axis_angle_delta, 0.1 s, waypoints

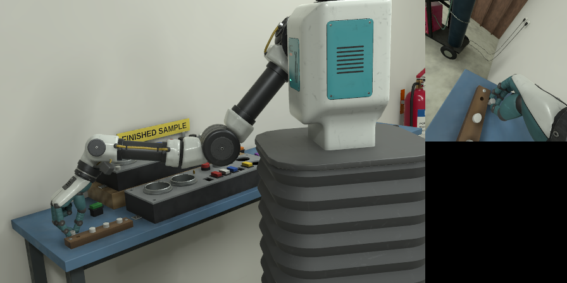R 623 -163 28, 0 0 -100, 90 43 0, 2, tips 13 37 124, 25 59 127, 6 49 123, -10 40 62, -21 39 56. Base. Camera 335 1038 535, -7 -97 -24, -99 9 -6

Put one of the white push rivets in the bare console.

position: 0.0 0.0 0.0; gripper: 0.0; thumb: 0.4 1.5 -0.5; index: -0.3 -1.5 -0.5; middle: 0.0 -0.2 -0.1; ring: 0.0 0.0 -0.3; little: 0.0 0.1 -0.2
base: 0.0 0.0 0.0
